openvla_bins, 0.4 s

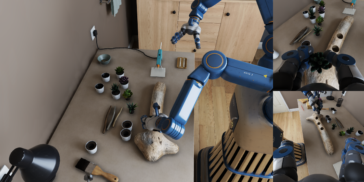R 272 -266 1254, -36 93 -9, -87 -30 38, 115, tips 0 -72 116, 15 70 117, -15 70 117. L 67 134 1095, -34 -6 94, 91 -27 31, 22, tips 0 23 116, 15 -20 116, -16 -24 118. Camera 1027, -5 -72 -69

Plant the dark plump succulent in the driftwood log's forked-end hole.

128 128 128 128 128 128 255 128 128 128 128 128 128 128 128 128 149 129 146 130 142 141 17 128 128 128 128 128 128 129 128 128
